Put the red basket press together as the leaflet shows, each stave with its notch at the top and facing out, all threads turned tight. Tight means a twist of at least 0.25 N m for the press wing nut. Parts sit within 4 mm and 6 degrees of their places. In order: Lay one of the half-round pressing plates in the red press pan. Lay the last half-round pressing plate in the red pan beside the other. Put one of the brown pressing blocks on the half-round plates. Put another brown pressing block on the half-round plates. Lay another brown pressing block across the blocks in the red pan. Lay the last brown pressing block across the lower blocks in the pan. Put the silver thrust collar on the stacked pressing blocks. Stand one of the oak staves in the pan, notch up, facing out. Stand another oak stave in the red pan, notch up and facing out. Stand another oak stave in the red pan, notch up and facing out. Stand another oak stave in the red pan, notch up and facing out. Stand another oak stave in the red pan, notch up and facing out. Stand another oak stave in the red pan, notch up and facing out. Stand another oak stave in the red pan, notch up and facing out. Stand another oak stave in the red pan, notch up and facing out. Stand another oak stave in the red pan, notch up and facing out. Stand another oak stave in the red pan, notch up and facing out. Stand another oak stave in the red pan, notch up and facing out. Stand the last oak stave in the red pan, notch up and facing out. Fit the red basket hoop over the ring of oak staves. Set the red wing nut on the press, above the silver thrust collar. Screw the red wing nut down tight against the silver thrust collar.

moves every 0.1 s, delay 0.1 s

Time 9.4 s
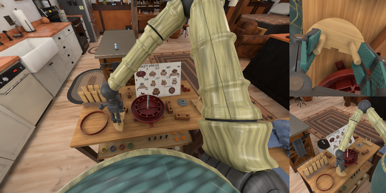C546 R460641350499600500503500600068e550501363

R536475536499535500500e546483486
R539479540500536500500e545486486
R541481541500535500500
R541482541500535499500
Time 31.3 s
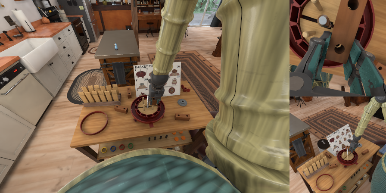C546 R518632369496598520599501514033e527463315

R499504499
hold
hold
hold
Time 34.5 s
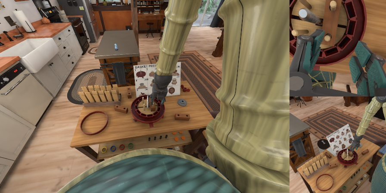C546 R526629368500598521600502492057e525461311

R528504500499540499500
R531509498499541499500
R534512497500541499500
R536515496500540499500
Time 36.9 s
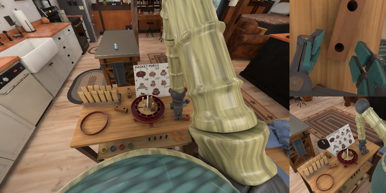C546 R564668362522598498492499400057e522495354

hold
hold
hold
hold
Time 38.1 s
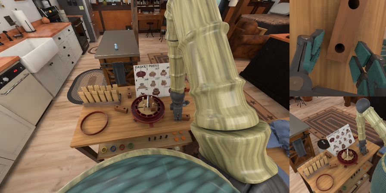C546 R564668362521598498492500400057e525495355

R500500500500500499460e502500500
R500500500500500499460e502500500
R500500500500500500460e502500500
R500500500500500500460e501500500
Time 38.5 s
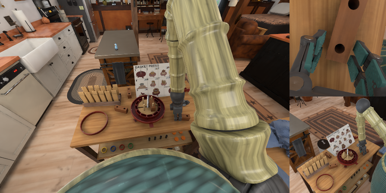C546 R564668362522598498492500400033e525494355

R500500500500500500490e501500501
R500493500500500500490e501494495
R499484500500500500490e501485487
R494470501500503500500e498473474
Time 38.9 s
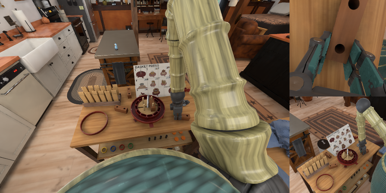C546 R564667362521598498492500400033e526491352

R487456505500508500500e492463461
R473452512500515499500e482465456
R460457517500523500500e472474459
R453461518500527500500e469481462
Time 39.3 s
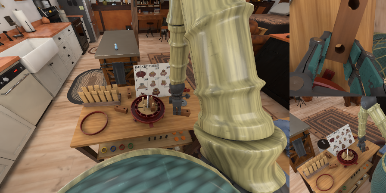C546 R553647367521598494470500405033e518478335

R452462516500527500500e471484463
R453461514500527501500e469488464
R452461513500527501500e468492466
R451461515500527501500e478492471
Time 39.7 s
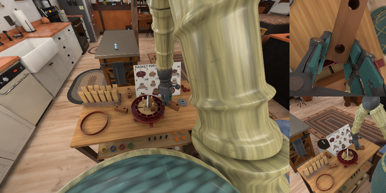C546 R536632373517598488439501421033e504472319

R451462517500528501500e493491477
R452462517500529501500e499492482
R452464517500529501500e498494486
R451478517500529501500e501499499
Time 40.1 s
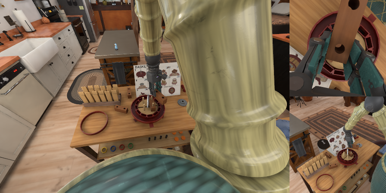C546 R515615380511598482412501453033e500469310

R453497516500529501500e498506510
R467523513500520501500e493515522
R482543508
R492542503
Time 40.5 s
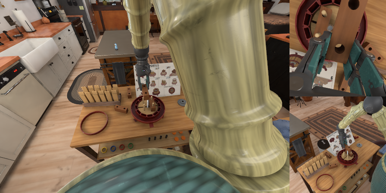C546 R499618386504598479401501485033e498475318

R497529500
R499515499
hold
hold
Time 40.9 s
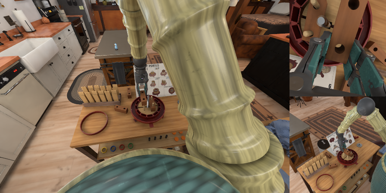C546 R498629387504598480401501485033e496478323

hold
hold
hold
R500499499
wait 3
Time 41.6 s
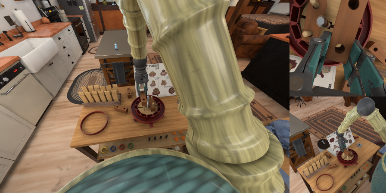C546 R498629386504598480401501485033e496478322

R501501500499501501500
R503502501
R503504502
R502504501
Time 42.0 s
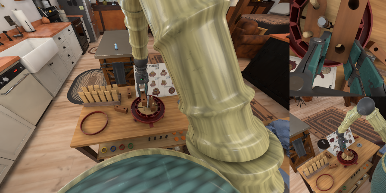C546 R499630387502598479401499486033e497479324

R500504500
R500504499
R500505499
R500505500
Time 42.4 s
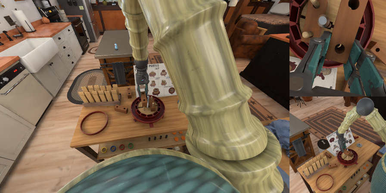C546 R499632387503598479401500486033e497480325

R500503500
R500501500
hold
hold
R499506500499500500500
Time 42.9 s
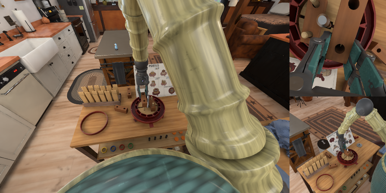C546 R499633387503598479401500486033e497480326

R499513500
R499521500e502511515
R499525499e502513518
R500523499e499513515
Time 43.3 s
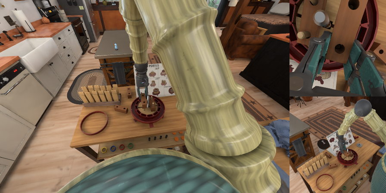C546 R499640387503598478401500486033e497485332

R499518500
R499513500
R500510499
R500507499
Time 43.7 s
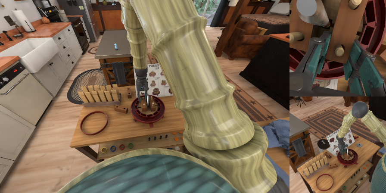C546 R499648387503598478401500486033e496489336

R500506500
R500504500
hold
hold
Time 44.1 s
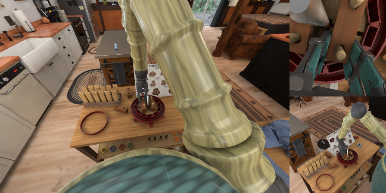C546 R499650387503598478401500486033e496490337

R500499500
hold
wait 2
R500500500500500500512
hold
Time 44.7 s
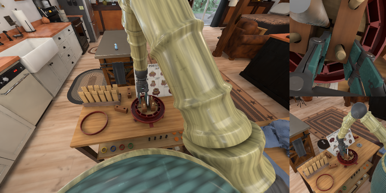C546 R499650387503598478401500486035e496490337

R499500499
R499500499
R500497500
R500488500
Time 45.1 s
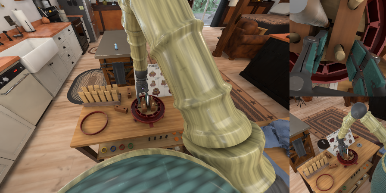C546 R498649387503598478401500486045e496490337

R498479502500497500500
R493473506500491500500
R490474510500482500512
R489483512500469500500e501494494
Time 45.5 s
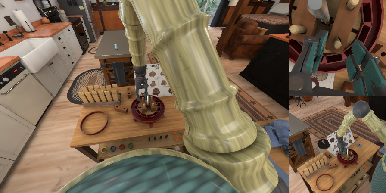C546 R496638390507598480406499466056e496485331

R490493512500461500500e502499500
R489498513500458500500e501502503
R487500514500458500500e501503504
R485501515500458500500e501503505
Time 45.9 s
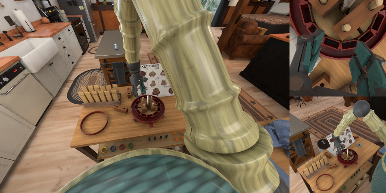C546 R490638396517598487445499417057e497485332

R485502515500458500500e503503505
R485501516501459500500e505502506
R485502516501459500500e507501507
R485502516501458500500
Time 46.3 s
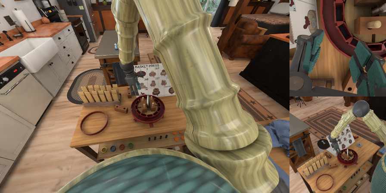C546 R484639403521598501505499400057e499486335

R485502516500458500500
R485502516500459501500
R485502516500459501500e519502513
R485502516500459500500e522503515
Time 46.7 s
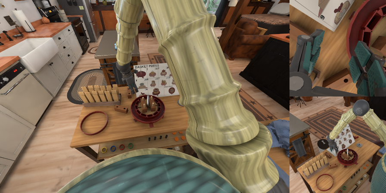C546 R478640409518598511557499418057e504487339

R484502515501458500500e525504517
R485502515501458501500e528505519
R486504514500458501500e531508522
R488506512500459501500e534512524
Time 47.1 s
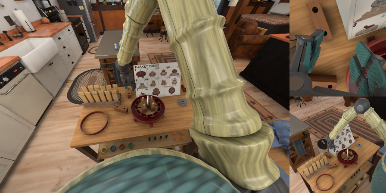C546 R472641416507598520595500469057e516490348

R489511511500462501500e532516525
R489520511500470500500e521523526
R489525510500481500500e508525523
R493525506500492500500e498520515
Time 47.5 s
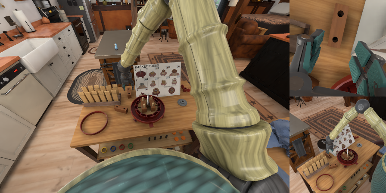C546 R467649421498598520599500514057e525499359

R497519502e493512507
R500509499e495505502
Re498500499
hold
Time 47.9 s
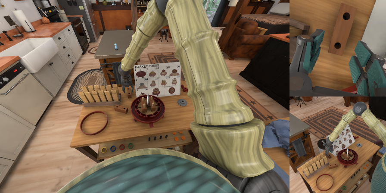C546 R466654421497598520599500515057e524502361

hold
R500505498
R501512496501500501500
R502522496
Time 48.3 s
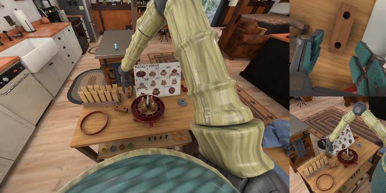C546 R467656421497598521599500515057e522503361

R502528496
R501526497
R500518499
R499511499
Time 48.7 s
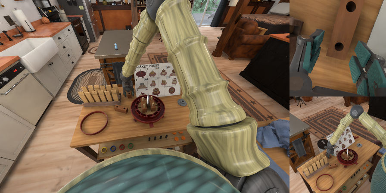C546 R467666419496598521599501515057e516508362

R500507500500500500460
R500504500500499500460
R500502500500500500460
R500500500500500500460
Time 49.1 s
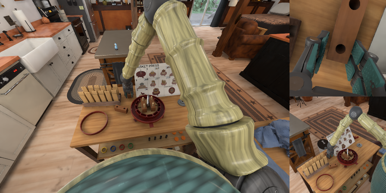C546 R467669419496598521599500515033e515510363

R500500500500500500490
R500500500500500500490
R500498500500500500490
R500492500
R500481500e510488496
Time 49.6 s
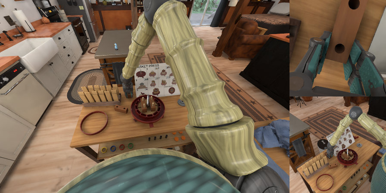C546 R467667420496598521599501515033e516509363

R500464499e519478492
R500449499e527470487
R501441499e531467484
R501438499e533468483
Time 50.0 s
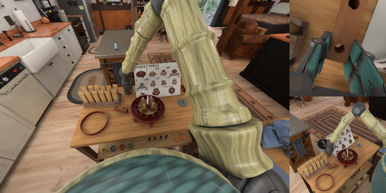C546 R467651420496598521599501516033e525498357

R502437498e533469481
R504439495500501500500e530470478
R511450488500508500500e519470474
R516464481500517500500e505470470
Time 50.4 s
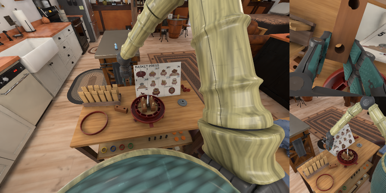C546 R469625418496598521599501513033e537484347

R517480479500527499500
R518491478499536499500
R519500476499540500500
R522505474499540500500e468488473
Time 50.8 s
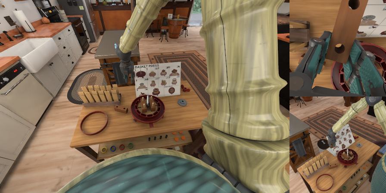C546 R477618409506598520595501470033e527474333

R525508472499540500500e470492476
R525510472500540500500e471494479
R522511474500541500500e472497483
R519511476500540500500e474500486
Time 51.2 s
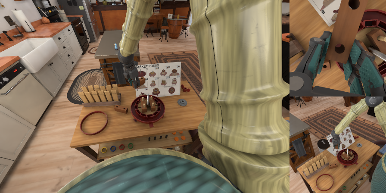C546 R487622397515598513561501421033e515471324

R518511478499536500500
R518511480499529500500
R515511484500517500500
R510511488
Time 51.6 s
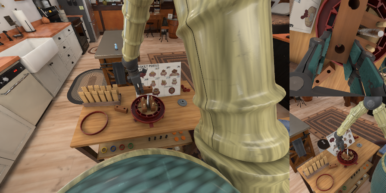C546 R495626388519598504516501401033e509471321

R505507493
hold
hold
hold
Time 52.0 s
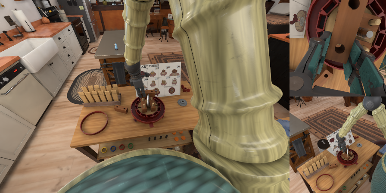C546 R497629385519598503514501401033e508472321

R500500499499500499500
R500502497499499498500
R500504497500499498500
R500504498
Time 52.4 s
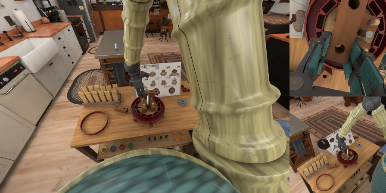C546 R497630384521598503515500401033e506472321

R500504499500500499500
R500505500
R500505500
R500505499
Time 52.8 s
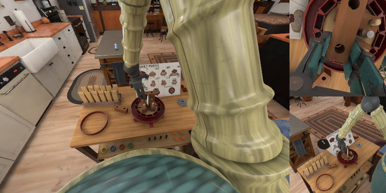C546 R497632384522598503515499401033e504474322

R500505499
R500505500
R500505500
R500505500
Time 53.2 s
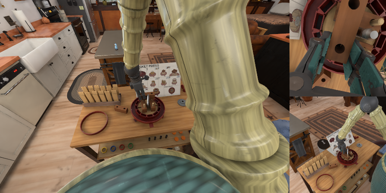C546 R497635384522598503515499401033e503475323

R500505499
R499505499e501503505
R499506500e501503505
R500506500e499504504
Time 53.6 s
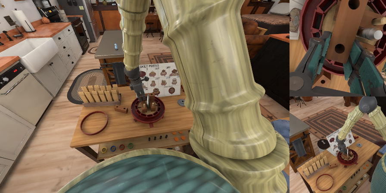C546 R497637384522598503515500401033e503477325

R500505500e498503503
R500504499e497503502
R500505499e497503502
R500505500e497504503
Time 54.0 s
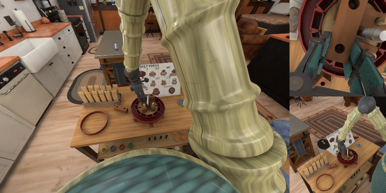C546 R497639384522598503515500401033e502478326

R500499500
hold
R500500500
hold
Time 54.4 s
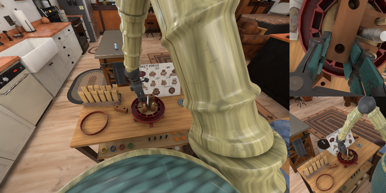C546 R497639384522598503515500401033e502478326

hold
hold
R500500500500500500512
hold
hold
